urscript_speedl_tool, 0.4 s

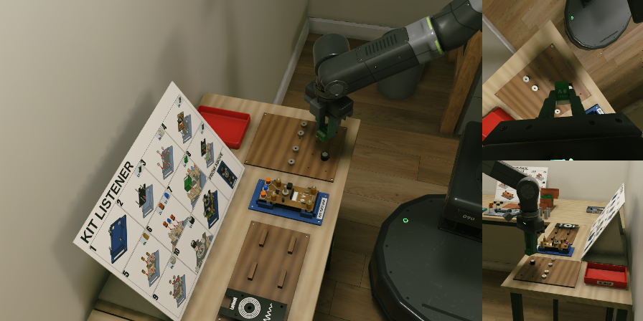R 137 910 819, 0 100 0, 63 0 -78, 25. Camera 995, -6 78 63, 100 8 0

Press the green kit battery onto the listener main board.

speedl(in_tool([-0.168, 0.096, -0.002, -0.01, 0.00, 1.11]), a=5)
rq_move(255)
